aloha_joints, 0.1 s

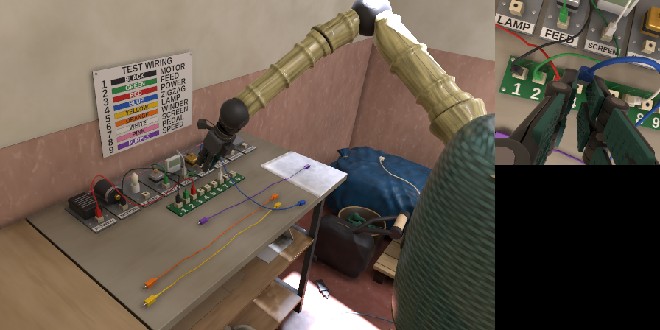R joints 127 31 37 108 -100 -47 90, 819 -185 146, 46 -9 -88, -22 -98 -1, 12. Torso joints 679. Base. Camera 239 750 773, 36 -79 -50, -89 -46 7
[2.216, 0.532, 0.652, 1.889, -1.741, -0.825, 1.570, 0.11, 0.679, 0.000, 0.000, 0.000]

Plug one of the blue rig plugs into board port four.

[2.175, 0.522, 0.620, 1.891, -1.852, -0.789, 1.635, 0.00, 0.680, 0.000, 0.000, 0.000]
